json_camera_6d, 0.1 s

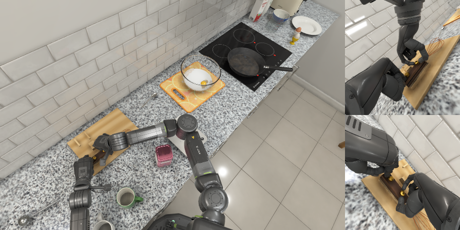R -342 182 1024, -8 51 85, -91 -39 15, 11, tips 17 29 106, 20 65 109, 7 44 65, -10 41 58, -22 40 53. L -393 227 981, -19 0 98, 13 99 2, 0, tips 21 -44 80, 17 -50 125, 6 -44 75, -10 -40 66, -22 -38 60. Base. Camera 1046, 10 -51 -85
{"right": {"position": [-0.342, 0.182, 1.024], "rotation": [-0.410, 0.763, -0.500, -0.908, -0.392, 0.148], "gripper": 0.011, "thumb": [0.017, 0.029, 0.106], "index": [0.020, 0.065, 0.109], "middle": [0.007, 0.044, 0.065], "ring": [-0.010, 0.041, 0.058], "little": [-0.022, 0.040, 0.053]}, "left": {"position": [-0.393, 0.227, 0.981], "rotation": [0.974, -0.130, 0.186, 0.129, 0.991, 0.021], "gripper": 0.000, "thumb": [0.021, -0.044, 0.080], "index": [0.017, -0.050, 0.125], "middle": [0.006, -0.044, 0.075], "ring": [-0.010, -0.040, 0.066], "little": [-0.022, -0.038, 0.060]}, "base": [0.000, 0.000, 0.000]}

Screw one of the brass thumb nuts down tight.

{"right": {"position": [-0.344, 0.180, 1.025], "rotation": [0.015, 0.857, -0.516, -0.995, -0.036, -0.088], "gripper": 0.011, "thumb": [0.018, 0.029, 0.106], "index": [0.018, 0.065, 0.107], "middle": [0.007, 0.044, 0.072], "ring": [-0.010, 0.040, 0.063], "little": [-0.021, 0.040, 0.057]}, "left": {"position": [-0.395, 0.234, 0.993], "rotation": [0.974, -0.129, 0.188, 0.132, 0.991, 0.000], "gripper": 0.000, "thumb": [0.021, -0.044, 0.080], "index": [0.016, -0.051, 0.125], "middle": [0.006, -0.044, 0.075], "ring": [-0.010, -0.040, 0.067], "little": [-0.022, -0.038, 0.060]}, "base": [0.000, 0.000, 0.000]}
